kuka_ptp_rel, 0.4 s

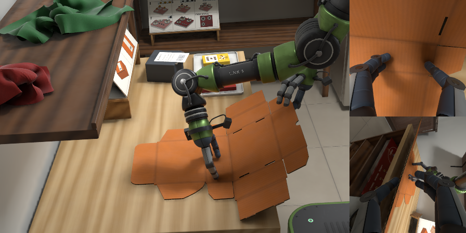R joints -59 -26 112 -5 -62 11, 296 87 110, 58 69 -43, 28 33 90, 32, tips 0 -26 146, 12 23 147, -12 23 147. L joints -7 20 57 -37 -96 -86, 512 226 21, -25 -2 -97, 0 100 -2, 77, tips 0 45 145, 12 -44 147, -12 -54 146. Torso joints 745. Base. Camera 525 1422 912, 6 -85 -52, -100 -2 -8

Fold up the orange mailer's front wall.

R: PTP_REL {A1 11.03, A2 6.00, A3 6.51, A4 4.85, A5 -13.71, A6 -12.01}
R: GRIP(28.7)
R: SET_thumb({thumb_x 0.0, thumb_y 1.0, thumb_z -0.3})
L: GRIP(84.2)
L: SET_thumb({thumb_x 0.0, thumb_y 6.9, thumb_z -0.6})
L: SET_index({index_x 0.0, index_y -3.4, index_z -0.3})
L: SET_middle({middle_x 0.0, middle_y -4.1, middle_z -0.2})
